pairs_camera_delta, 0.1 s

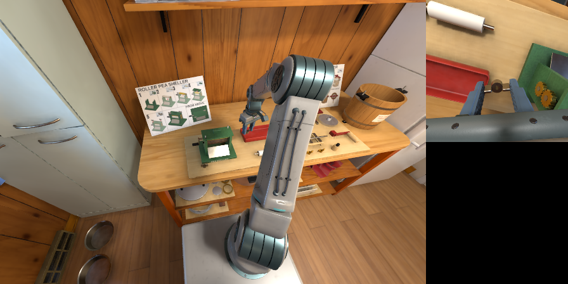R 188 -63 835, -1 67 74, -84 40 -37, 39. Base. Camera 722, 0 -67 -74

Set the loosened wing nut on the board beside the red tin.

position x=+35 y=+32 z=+33 rotation rx=+0.3 ry=+0.5 rz=+0.1 grip=-10 | base forward=+0 left=+0 turn_left=+0.0
